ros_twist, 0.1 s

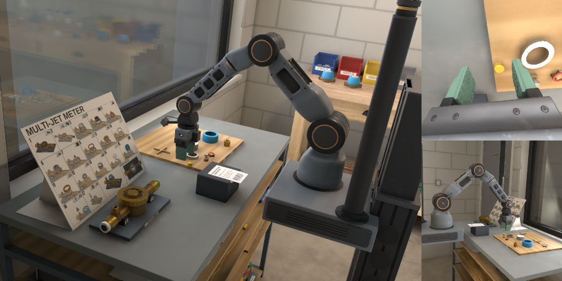R 539 -21 60, 0 1 -100, 3 -100 -1, 60. Base. Camera -25 1240 694, 32 -87 -38, -92 -39 10

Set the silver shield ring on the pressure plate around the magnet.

twist: {linear: {x: 0.007, y: -0.209, z: -0.030}, angular: {x: 0.00, y: 0.00, z: 0.00}}
gripper: {position: 0.060}
cmd_vel: {linear: {x: 0.000, y: 0.000}, angular: {z: 0.00}}
